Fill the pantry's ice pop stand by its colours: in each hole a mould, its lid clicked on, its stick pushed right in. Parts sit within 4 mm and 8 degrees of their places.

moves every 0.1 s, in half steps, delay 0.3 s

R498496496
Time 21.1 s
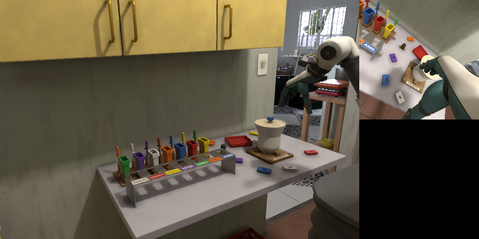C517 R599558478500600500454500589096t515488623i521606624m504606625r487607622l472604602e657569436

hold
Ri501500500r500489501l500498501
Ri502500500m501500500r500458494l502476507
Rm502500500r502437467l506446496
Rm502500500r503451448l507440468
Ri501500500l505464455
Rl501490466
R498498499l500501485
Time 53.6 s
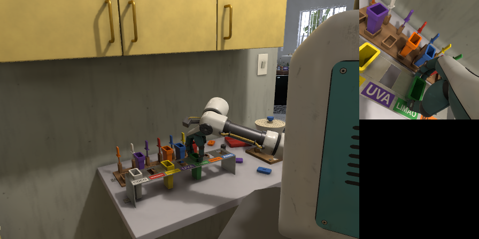C517 R511604482500600499451501587048t515515624i524577626m506577625r490542556l478542551e587575416

R499460507t500487500i500513500m500514500r500497503l501497503
R498450537t500492500i500507500m500508500r500499506l501498505
R496450570t500498500i500502499m500502500r500500504l500499503
R493456599t500501500r500499503l500500502
R491466610503500500500r500500502l500500502
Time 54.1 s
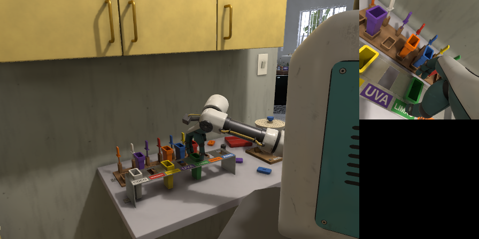C517 R511599483500600499451501587073t515503625i524590626m507590625r490540559l479539553e587572419

R492486609t500501500r500500502
R493506601503502500500r500500502
R496520580r500500502l501500502
R496522557
R500514528r500501501l500500502
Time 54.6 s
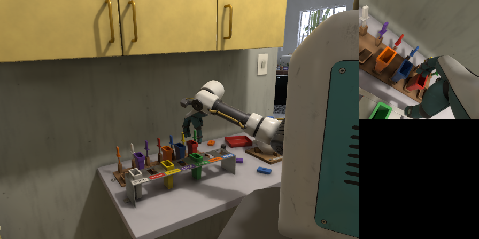C517 R509593507500600499451501587073t515503625i524590625m507590625r490540564l478539557e570566427

Rl500500501
hold
hold
hold
R500512497t500504500i500494500m500495500
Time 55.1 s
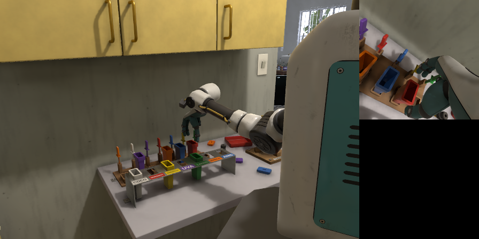C517 R509597517500600499452501588072t515503625i524590625m507590625r490540566l479539559e562563429

R500526497
R501534496t500504500i500494500m500495500
R501528496t500504500i500494500m500495500
R503518497t500504500i500495500m500495500
R503508497t500504500i500495500m500495500
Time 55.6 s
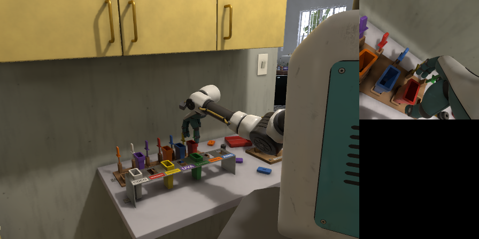C517 R509600517500600500452500588064t515506625i524585625m507586625r490540566l479539559e562565428

Rt500504500i500495500m500495500
Rt500504500i500495500m500495500
Rt500504500i500500501m500495500
Rt500499500i500501500m500498500
Rt500513499i499493499m500494498r500500499l500500499
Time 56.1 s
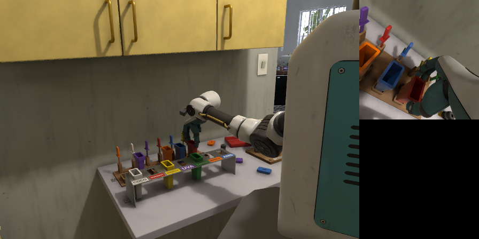C517 R509604517500600500452500588051t515511625i524577625m507578626r490540566l479539559e562565427

R500492497t501528495i499486497m499487496r500500497l500500497
R500478497t503539490i498482496m499482494l501500497
R501456496t503537490r500500497
R504428493t503538489i498480496m500480494r500500497l501501498
R506406487l501501498
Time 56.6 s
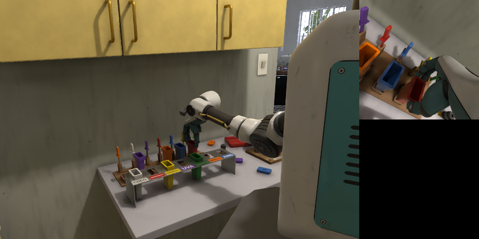C517 R509604517500600500452500588048t515513625i524576625m506576625r490540564l478539557e561565427

R517396467r500500497l500500498
R525402445l500500498
R517416420r500501497l500500498
R495430407
R463450401l500501498
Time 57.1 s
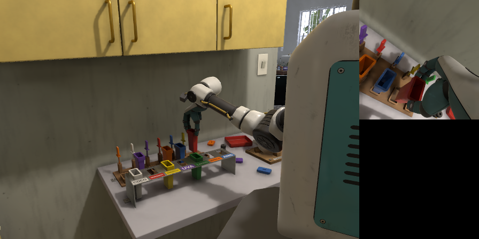C517 R511586514500600500452500588047t515514624i523576626m507576625r490540560l479540554e570561431

R438472403r499501498
R418488408
R413496411
R411496413
R413496414
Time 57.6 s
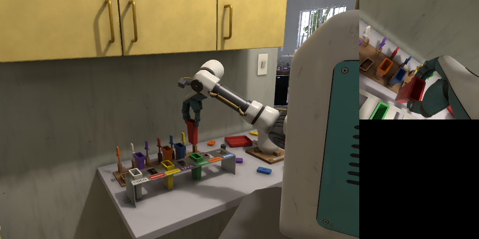C517 R505573493500600500452500588047t515514624i523576626m507576625r490542557l479541551e568567426

R413498414
R416502414
R420516418
R430528428501500498500
R450540448
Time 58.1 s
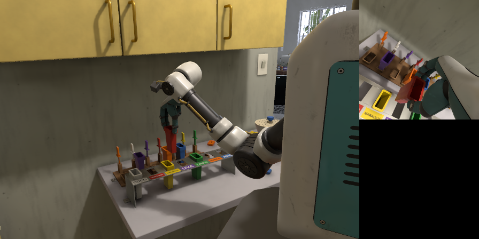C517 R484574473500600500452500588047t515514624i523576626m507576625r490542556l478541551e539576409

R473540470
R492528488
hold
hold
hold
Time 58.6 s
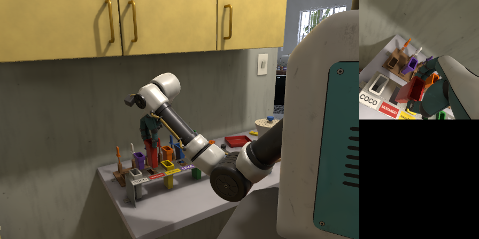C517 R471582460501600500452500588047t515514624i523576626m507576625r490542556l478541551e530580395

hold
R500496497497500503500
R498500499496502505500
R500512500
R500528500
R500552497
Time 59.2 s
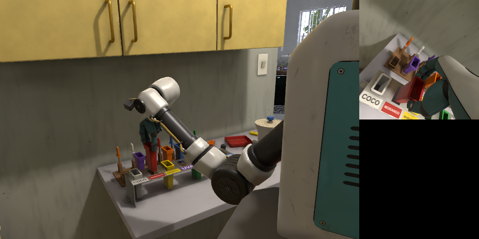C517 R471582460500600499452500588047t515514624i523576626m507576625r490542556l478541551e531580396

R501570496
R501576496
R500570497
R500552497
R501536496
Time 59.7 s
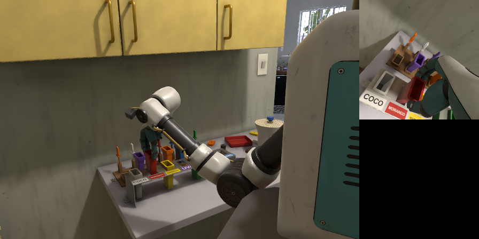C517 R471594460499600498453501588047t515514624i523576626m507576625r490542556l478541551e535584392

R501516496
R500504497
hold
hold
R500498497t502520497i500490499m499490498
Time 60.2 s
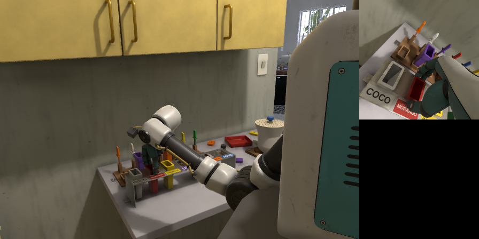C517 R471604461499600499453500588047t515514624i523576626m507576625r490542556l478541551e538586390

Rt500501500i500500501m500499500
R500496497t500498500i500502500m500502500
R500492497t500497500i499504500m500504500
R500478497t500492499i500510499m500510500r500499502l500499502
R497462503t500488499i500514499m500515499r501497503l500499505
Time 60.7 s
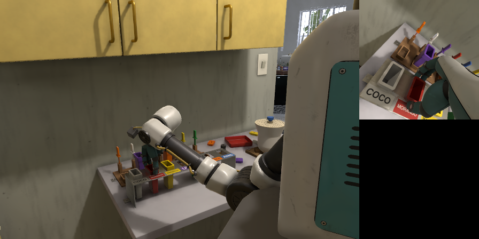C517 R471604461499600499453500588050t515511625i524577626m507577626r490542556l478541551e538586390

R487450525t500493500i500509500m500510500r500499506
R472448552t500498500i500504500m500504500r500500504
R457454576501498498500t500502500r500500503l500500502
R451462587t500502500r500500502
R451484587r500500502l500500502
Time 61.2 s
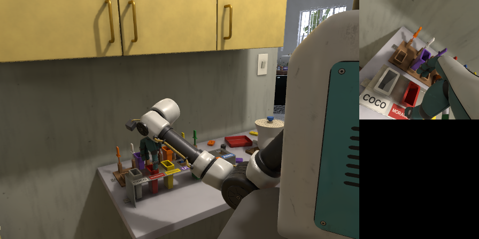C517 R468596465499600499453501588074t515501624i523590626m507591625r490540562l478540556e534582396

R453504581501500498500r500500502
R464520561r500500502
R474520543r500500502l501500501
R488512521
hold
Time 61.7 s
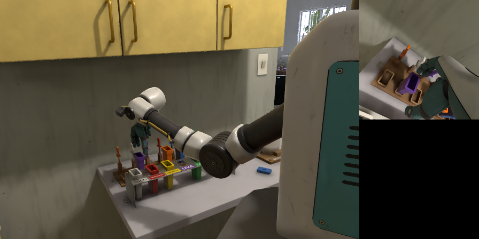C517 R457595486501600498452502588072t515503624i523590626m507591625r490540565l478540558e522566408

R501498498l500499501
hold
hold
hold
R501512498503500500500t500506500i500496500m500495500
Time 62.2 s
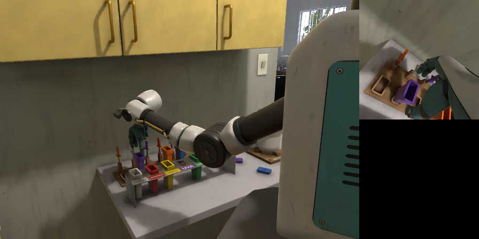C517 R456597488500600499452501588072t515503624i523590626m507591625r490540566l478539560e521563409

R501526498
R503532497t500506500i500496500m500495500
R501526498t500505500i500495500m500495500
R500518497t500505500m500495500
R500508497t500504500i500495500m500495500
Rt500504500i500495500m500495500
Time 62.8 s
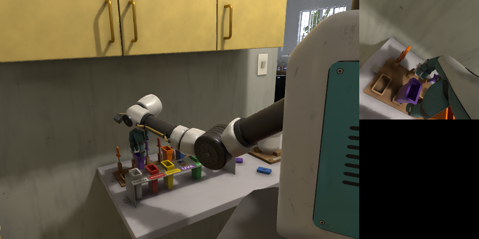C517 R456602488500600500452500588059t515510624i523585625m507584625r490540566l478539560e521565408

Rt500504500i500495500m500495500
Rt500499500i500495500m499500500
R503492497t501507500i500497500m499497499
R503478497t502522497i500491499m500490498r500501498l501501498
R503460497t503535491i499485497m500484495r500500497
